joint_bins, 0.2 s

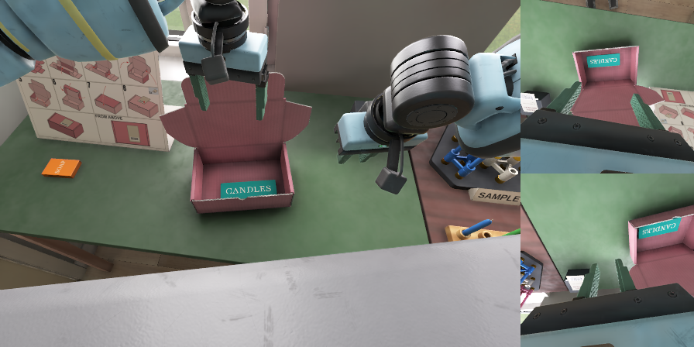R joints 99 53 -78 133 70 -94 79, 415 -205 231, 27 -1 -96, 2 100 0, 30. L joints 115 12 -82 87 92 -98 55, 493 7 299, 1 0 -100, 33 94 0, 90. Torso joints 446. Base. Head -6 58. Camera 160 -7 605, 53 -6 -85, -10 -99 0

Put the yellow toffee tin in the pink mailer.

128 128 128 128 128 128 128 69 135 120 131 101 131 121 156 208 128 128 128 128 128 128
